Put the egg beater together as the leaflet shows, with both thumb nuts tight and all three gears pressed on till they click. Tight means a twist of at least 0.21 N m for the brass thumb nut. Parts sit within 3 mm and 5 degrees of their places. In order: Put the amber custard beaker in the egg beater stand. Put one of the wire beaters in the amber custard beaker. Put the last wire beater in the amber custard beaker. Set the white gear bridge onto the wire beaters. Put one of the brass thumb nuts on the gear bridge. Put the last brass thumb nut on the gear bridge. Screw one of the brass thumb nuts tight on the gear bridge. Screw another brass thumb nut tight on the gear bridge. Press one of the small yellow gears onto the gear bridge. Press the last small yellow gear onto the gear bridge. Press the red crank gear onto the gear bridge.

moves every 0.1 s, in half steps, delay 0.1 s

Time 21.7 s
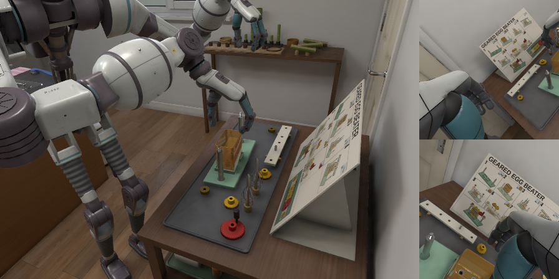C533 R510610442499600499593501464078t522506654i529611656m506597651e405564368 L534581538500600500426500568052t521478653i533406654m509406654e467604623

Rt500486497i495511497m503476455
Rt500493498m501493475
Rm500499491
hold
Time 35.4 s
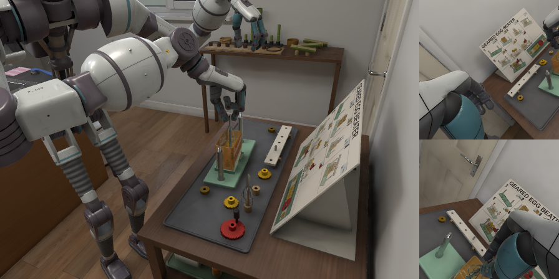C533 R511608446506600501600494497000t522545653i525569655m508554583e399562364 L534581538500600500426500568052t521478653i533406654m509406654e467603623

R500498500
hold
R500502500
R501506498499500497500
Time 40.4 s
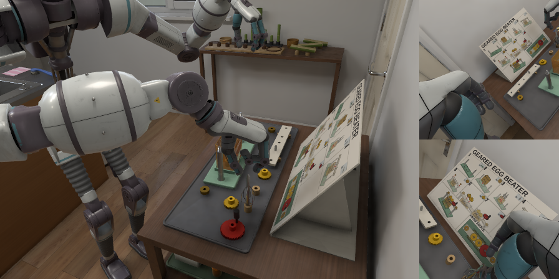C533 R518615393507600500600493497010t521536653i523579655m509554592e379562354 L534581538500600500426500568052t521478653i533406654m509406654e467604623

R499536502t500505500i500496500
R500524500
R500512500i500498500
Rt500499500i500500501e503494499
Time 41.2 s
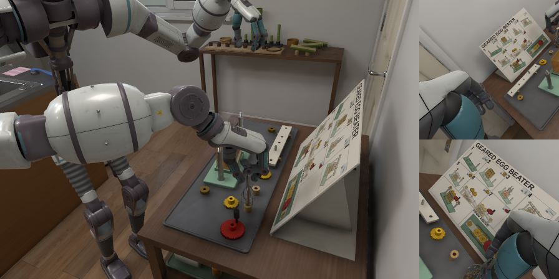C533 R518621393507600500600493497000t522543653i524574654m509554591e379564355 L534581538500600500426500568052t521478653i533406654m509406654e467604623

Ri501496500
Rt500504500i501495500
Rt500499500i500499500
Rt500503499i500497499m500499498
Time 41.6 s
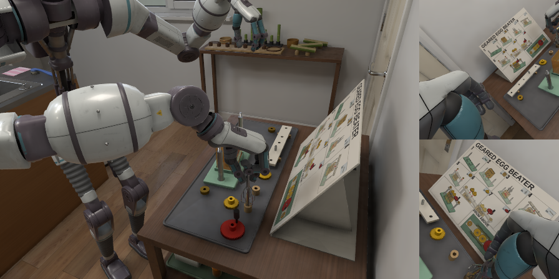C533 R518621393507600500600493497000t522545653i525570655m508555593e379564355 L534581538500600500426500568052t521478653i533406654m509406654e467604623

Rt500504498i500497498m500499496
Rt500506499i500496499
Rm500500496
Rt501504499m500500496
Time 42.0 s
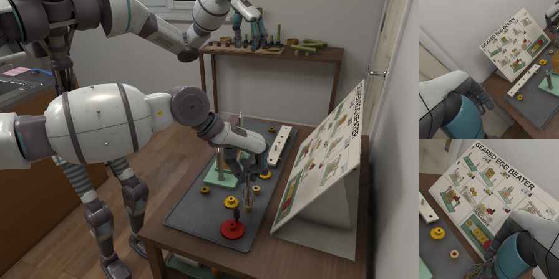C533 R518621393507600500600493497000t521546653i524570655m509554589e379564355 L534581538500600500426500568052t521478653i533406654m509406654e467604623

Rm500500496
Ri501495498m500500496
R500490500
R500466500
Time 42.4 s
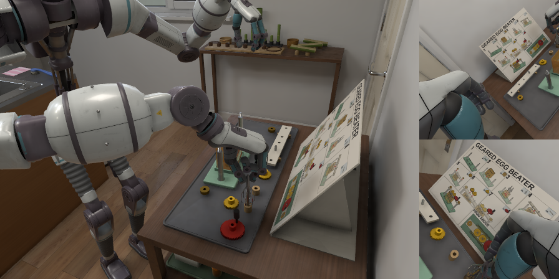C533 R518621393507600500600493497000t522546653i524570655m509554584e379564355 L534581538500600500426500568052t521478653i533406654m509406654e467604623

R498440510
R493424530
R488422554e511462496
R484430570e516464499
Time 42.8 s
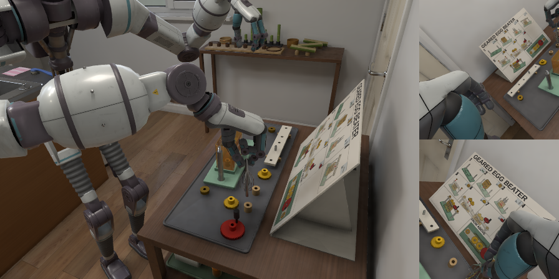C533 R517608397507600500600493497000t522546653i525570655m509554584e379560354 L534581538500600500426500568052t521478653i533406654m509406654e467604623

R482436580e521470501
R479444585e524474505
R479442585e528474507
R479442585e531472510
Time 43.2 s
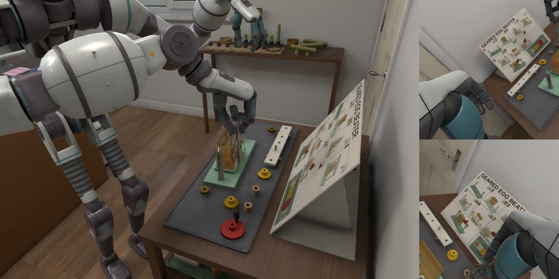C533 R513595414508600500600492497000t522546653i525569655m509554584e383553354 L534581538500600500426500568052t521478653i533406654m509406654e467604623

R479454587e534478512
R479468592e536484513
R480502579e533502515
R488540549e519524511
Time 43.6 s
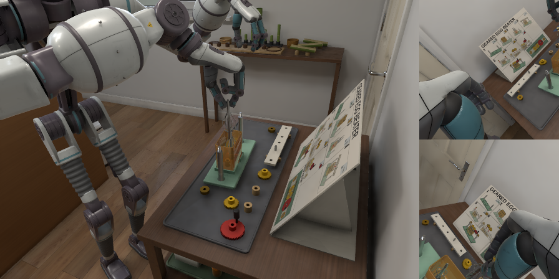C533 R508587433508600500600492497000t522546653i525569655m509554584e390549356 L534581538500600500426500568052t521478653i533406654m509406654e467604623

R494566522e503538508
R497576507e494546504
R500566500e492538503
R498568499e490540502
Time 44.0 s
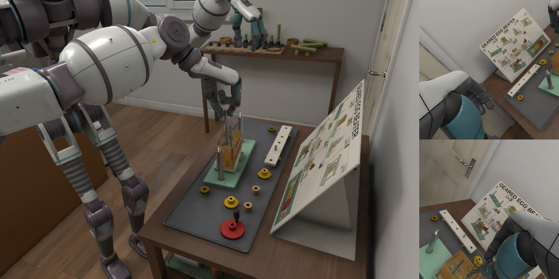C533 R507599437507600500600493497000t522546653i525569655m509554584e392555358 L534581538500600500426500568052t521478653i533406654m509406654e467603623

R500550500501500498500e492530503
R499526502
hold
hold
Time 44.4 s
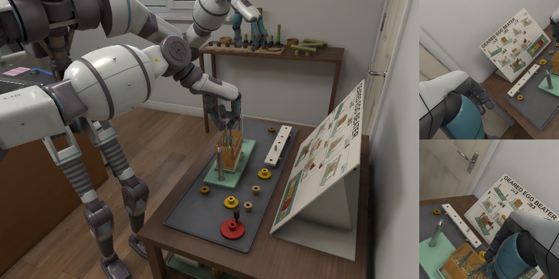C533 R507608437507600500600493497000t522546653i525569655m509554584e391561359 L534581538500600500426500568052t521478653i533406654m509406654e467604623

hold
R503506499502500501500
R504510497503500504500
R502514496
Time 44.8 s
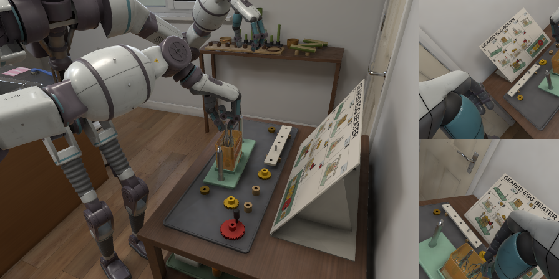C533 R507609437507600501600493497000t522546653i525569655m509554584e390562359 L534581538500600500426500568052t521478653i533406654m509406654e467604623

R501514498
R500518500
R499520502
R499524502
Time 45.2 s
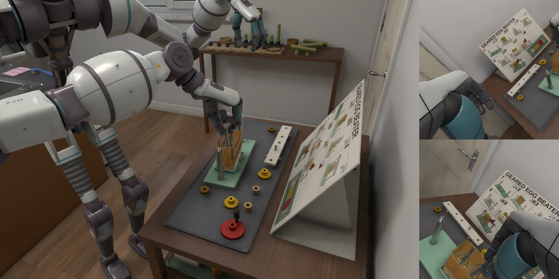C533 R507612437506600502600494497000t522546653i525569655m509554584e390563359 L534581538500600500426500568052t521478653i533406654m509406654e467604623

R500524500
hold
R500506500
R500500500
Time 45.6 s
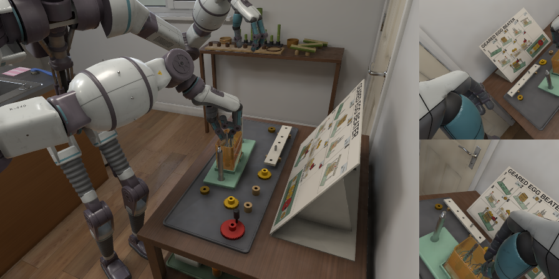C533 R507616437506600502600494497000t522546653i525569655m509554584e390566360 L534581538500600500426500568052t521478653i533406654m509406654e467604623

hold
Rt500503499i500498499
Rt500501500i500499500
Rt500499500i500501500
hold
R500498500t500499500
R500488500t500499500i500501500
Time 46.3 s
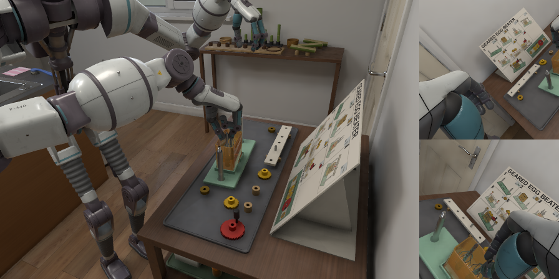C533 R507616437506600502600494497000t521544653i524571655m509554584e390566360 L534581538500600500426500568052t521478653i533406654m509406654e467604623

R500476500t500497500i499503500e504480497
R500464500t500493500i499507500m500500503e504472495
R500456500t500493500i499508500m500500506
R500450500m500500506
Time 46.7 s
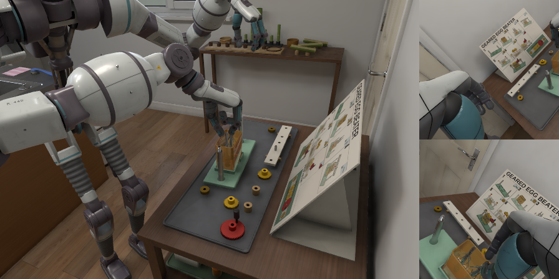C533 R507612437506600502600494497002t521541653i524574655m509554584e390563359 L534581538500600500426500568052t521478653i533406654m509406654e467603623

R501450498m500500505
R501466498t500499500
Rm500500503
hold
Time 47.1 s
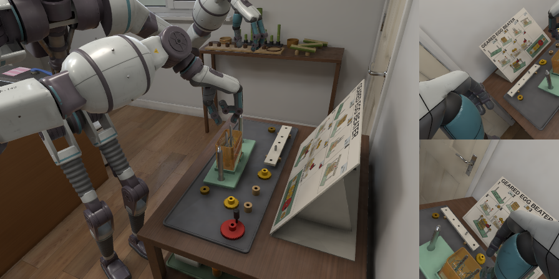C533 R507602437506600502600494497010t521537653i523580655m509554591e391558359 L534581538500600500426500568052t521478653i533406654m509406654e467603623

hold
Ri500501500
Rt500494502i500508502m500500505
Rt500479503i501520503m499506526
Rt500463501i504532502m497533551
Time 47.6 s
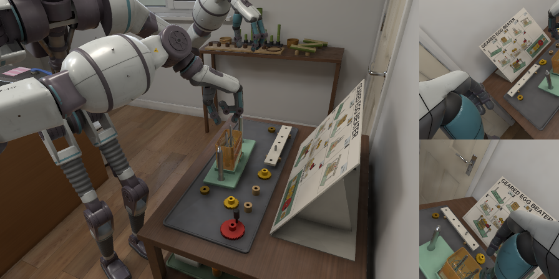C533 R507602437506600502600494497016t521533654i523585656m509554596e391558359 L534581538500600500426500568052t521478653i533406654m509406654e467604623

Rt501461498i508536498m498562553
Rt501470496i507526497m499561532
Ri506517497m503537510
Rt500493498m503522500
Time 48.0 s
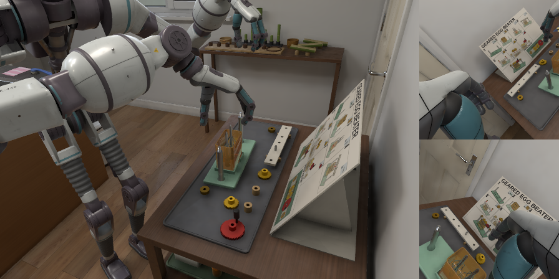C533 R507602437506600502600494497109t522490653i531625655m506615655e391558359 L534581538500600500426500568052t521478653i533406654m509406654e467604623

Ri502503499
hold
hold
hold
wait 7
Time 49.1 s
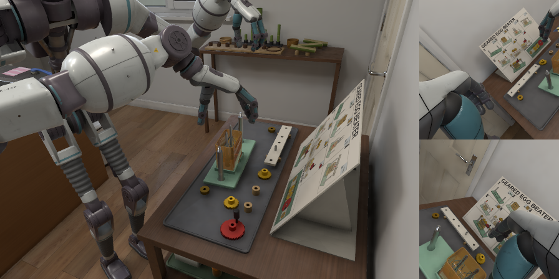C533 R507602437506600502600494497119t522486652i533627654m509630654e391558359 L534581538500600500426500568052t521478653i533406654m509406654e467604623

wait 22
R502486487500502500500t500507501i500499500m500497500 L506512478500498500500
R501472470499506502500t500511501i500495500m500494500 L511528454500496500500
R501472441498510504500t499512501i500493500m500491500e481472484 L516542433498492499500
R501482419500510504500t499511501i501494499m500490501e469474481 L519552418499490497500
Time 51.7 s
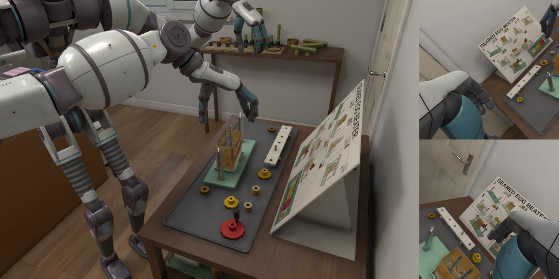C533 R507599433505600501600495494108t522495653i533620656m509626654e390557358 L535585532500600501425499566052t521478653i533406654m509406654e468603623

R501490405500510504500t500511500m500489500e461482479 L521558408499490497500
R502492403500512504500t500511500i500495499m500489500e462486482 L520556406499490497500
R501500405500512504500t500511500i500493500m500489500e465490486 L520558406496490498500
R503504410498512504500t500511500i500490499m500489500e468494487 L522556406496490498500e543500461
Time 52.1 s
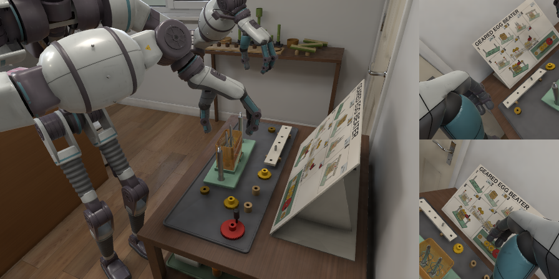C533 R507597413502600501599498486085t521508653i534614655m509612654e383552354 L540597513500600501420500560052t521478653i533406654m509406654e476599620

R502514430499510502500t500511500i500490500m500489500e477500492 L521558408497490496500e544510450
R501520452499506502500t500509500i500490500m500489500 L522558406497490496500e540522439
R499514475t500508500i500490500m500489500 L522558406497490496500e534536428
R499504493498502499500t500508500i500489500m500489500 L522556406496490498500
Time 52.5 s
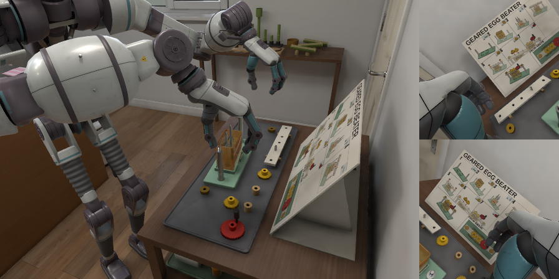C533 R508600399500600501598500480056t521521653i534600655m509597654e378552352 L545611492501600501415501553052t521478653i533406654m509406654e488602606

Rt500507500i500489500m500495500 L520558406496490498500
Rt500502500i500495500m500495500 L522558406497490496500
Rt500502500i500495500m500496500 L521560408497490496500
Rt500500499i500498500m500499500 L519562414497490496500
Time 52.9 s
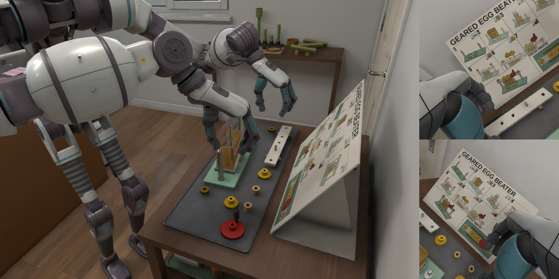C533 R508600399500600500598500479043t521527653i534590655m509590654e378552352 L549622475502600500412502548052t521478653i533406654m509406654e491610591

Rt500504499i500497499m500498499 L515558432499492497500
Rt500501500i500499500m500499500 L509550453499494497500
Rt500502500i500498500 L505528476
Rt500502500i500498500m500498500 L502510492
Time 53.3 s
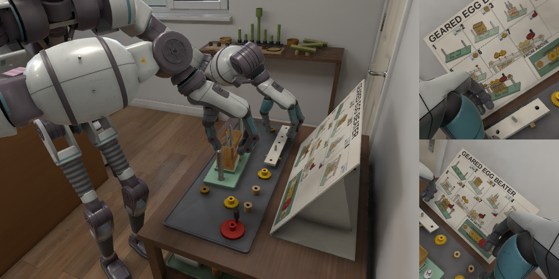C533 R508600399500600500598500479038t521529653i534587654m509587654e378552352 L552633462503600500410502543052t521478653i533406654m509406654e491618577

Rt500499500i500499500m501500500
Rt500499500i500501500
Rm500501500 L500502500
L499512502
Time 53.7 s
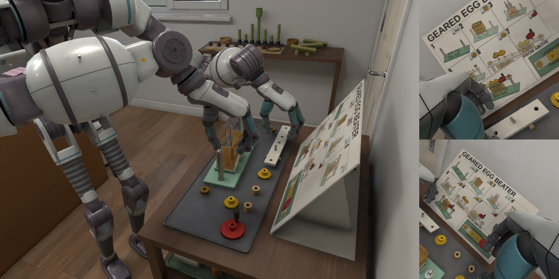C533 R507600399500600500598500479037t521529653i534587654m509587654e378552352 L552634462503600500410503543052t521478653i533406654m509406654e490619576

L498526504
L498538504
L499544502t500498500i500501500m500501500
L500540500t500495500i500504500m500505500
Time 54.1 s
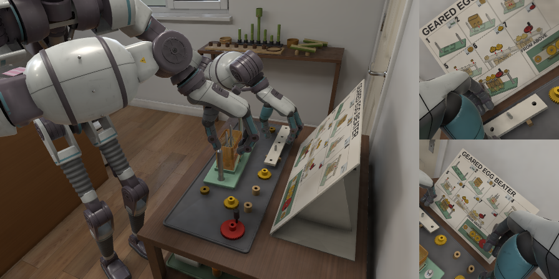C533 R507600399500600500598500479038t521529653i534587655m509587654e378552352 L552640463503600500410503543052t521478653i533406654m509406654e489620578

L500534500
L498520499t500496500i500504500m500504500
Lt500495500i500502500
Lt500501500i500500501
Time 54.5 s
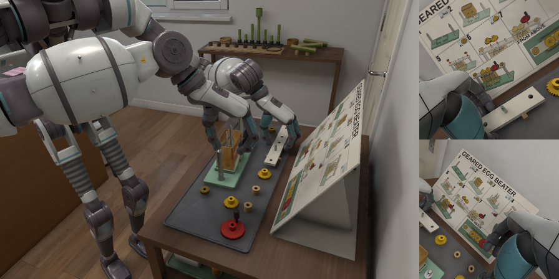C533 R508600399500600500598500479038t521529653i534587655m509587654e378552352 L552646463503600500410503543042t522473653i533411654m509411654e486622578

Lt500498500i500503500m500502500
Lt500496500i500505500m500505500
Lt500496500i500506500
Lt500496500i500505500m500505500
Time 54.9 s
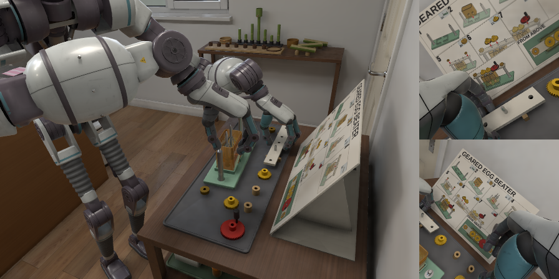C533 R507600399500600500598500479038t521529653i534587655m509587654e378552352 L552645463504600500410503543034t522470653i533415655m509415654e486622578

Lt499500500i500501500m501500500
Lt500491498i500504499m500504499
Lt501482496i499508498m500507497
Lt502476493i499511497m499511496
Lt502478494
